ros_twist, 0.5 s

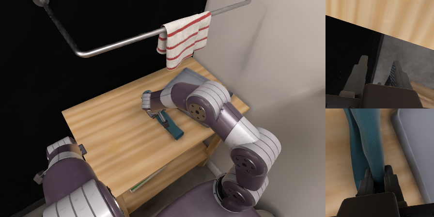R 510 -217 28, 25 -46 -85, -1 -88 48, 18. L 463 201 101, 38 1 -92, -92 -2 -38, 40. Base. Camera 92 150 785, 45 -40 -80, -58 -81 8

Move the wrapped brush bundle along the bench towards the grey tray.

right_twist: {linear: {x: 0.000, y: 0.010, z: 0.006}, angular: {x: -0.02, y: 0.00, z: 0.01}}
right_gripper: {position: 0.049}
left_twist: {linear: {x: 0.000, y: 0.000, z: 0.000}, angular: {x: 0.00, y: 0.00, z: 0.00}}
left_gripper: {position: 0.040}
cmd_vel: {linear: {x: 0.000, y: 0.000}, angular: {z: 0.000}}
